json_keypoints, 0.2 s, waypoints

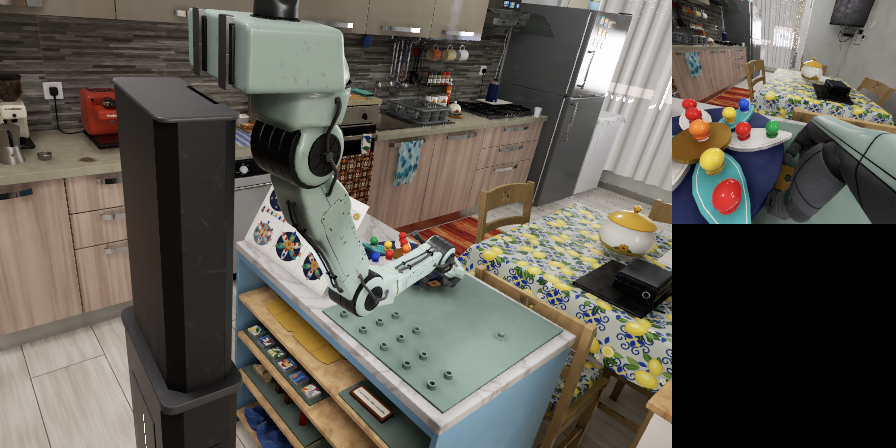R 753 224 27, 6 44 -89, 100 -10 2, 32, tips 20 20 149, 19 90 150, 8 53 89, -13 49 80. Base. Camera -307 -632 812, 55 72 -43, 82 -56 11
{"arm": {"points": [746.0, 170.3, 134.8, 727.0, 226.0, 27.0, 779.0, 221.0, 27.9], "thumb": [20.4, 20.3, 148.5], "index": [19.4, 90.4, 150.0], "middle": [8.3, 52.9, 89.2], "ring": [-13.5, 48.5, 79.7]}, "base": [0.0, 0.0, 0.000]}

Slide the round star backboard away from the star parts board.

{"arm": {"points": [749.6, 187.8, 132.4, 731.9, 244.2, 25.1, 780.9, 239.8, 25.9], "thumb": [26.8, 22.5, 148.6], "index": [18.9, 90.7, 149.4], "middle": [8.3, 52.9, 89.3], "ring": [-13.5, 48.6, 79.5]}}
